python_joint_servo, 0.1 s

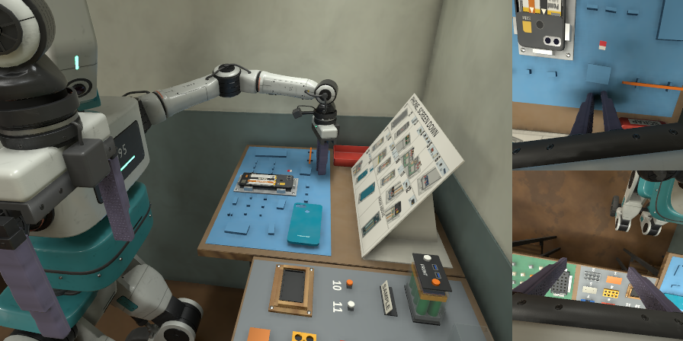R joints 10 134 22 108 -37 101 -152, 292 -330 285, 0 0 -100, 0 100 0, 128. L joints 103 45 -113 57 -75 85 -158, 575 422 13, 0 0 -100, -22 98 0, 16. Torso joints 246. Base. Camera 522 -582 568, -14 86 -49, 99 14 -3
right.servo_j([0.174, 2.343, 0.382, 1.880, -0.645, 1.766, -2.646])
right.gripper.move(0.128)
left.servo_j([1.806, 0.791, -1.966, 0.990, -1.309, 1.478, -2.765])
left.gripper.move(0.016)
torso.move(0.246)
base.move(0.000, 0.000, 0.000)

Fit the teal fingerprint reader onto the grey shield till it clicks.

right.servo_j([0.172, 2.343, 0.382, 1.879, -0.646, 1.765, -2.647])
left.servo_j([1.800, 0.780, -1.964, 0.990, -1.308, 1.474, -2.754])
